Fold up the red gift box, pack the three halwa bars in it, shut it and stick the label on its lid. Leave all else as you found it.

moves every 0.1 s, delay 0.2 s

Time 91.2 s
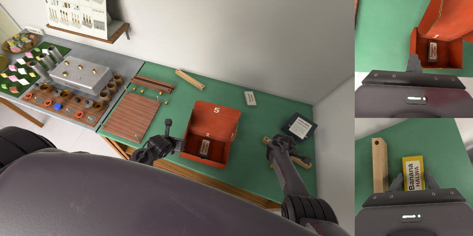C560 R632708298540587470440500420057e576614247 L502680326535583544592478468000e423616235

hold
R500499499500500500497
hold
hold
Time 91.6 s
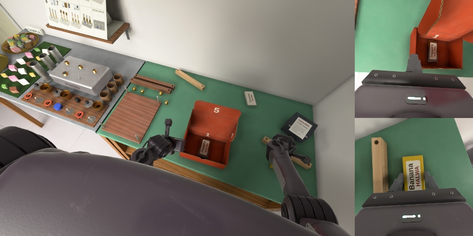C560 R632708298540587470440500420055e576614247 L502680326535583544592478468000e423616235

R499498499
R499493499
R499485499
R500472499e508505481
R499462499500500499500
R496456499500498499500
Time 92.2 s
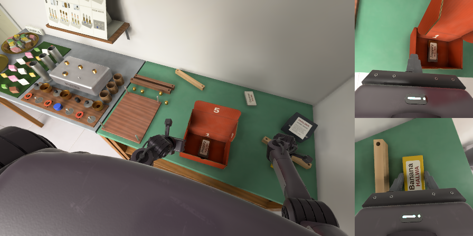C560 R632704298539587470440500420055e577615242 L502680326535583544592478468000e422616235

R490455499500496500500
R481465499500491500500
R470478500499485500500
R458489500499479500500
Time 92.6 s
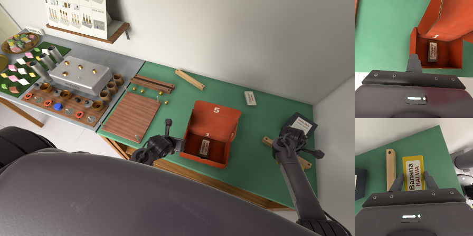C560 R629686298541587473444501417055e584616230 L502680326535583544592478468000e422616236

R448496500500475500500
R443500500500473500500
R442500501500472500500
R442500501500472500500
